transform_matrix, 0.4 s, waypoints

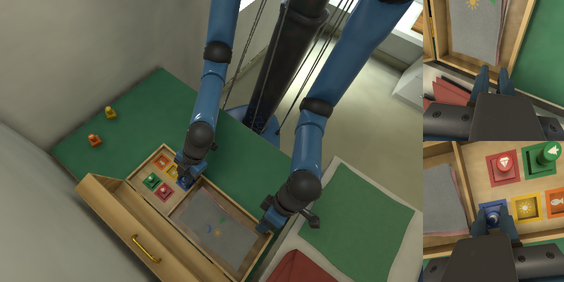R 605 34 57, 35 -1 -94, -3 -100 0, 22. L 569 323 94, 37 0 -93, -93 1 -37, 18. Base. Camera 757 223 804, -39 -25 -89, -63 78 6
right matrix: 0.936 -0.035 0.350 0.605 -0.032 -0.999 -0.014 0.034 0.351 0.002 -0.937 0.057; gripper: 0.022
left matrix: -0.007 -0.930 0.367 0.569 -1.000 0.008 -0.001 0.323 -0.002 -0.367 -0.930 0.094; gripper: 0.018
base: 0.000 0.000 0.000

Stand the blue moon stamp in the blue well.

right matrix: 0.937 -0.029 0.349 0.605 -0.028 -1.000 -0.008 0.034 0.349 -0.002 -0.937 0.058; gripper: 0.032
left matrix: -0.007 -0.930 0.367 0.569 -1.000 0.007 -0.001 0.323 -0.002 -0.367 -0.930 0.093
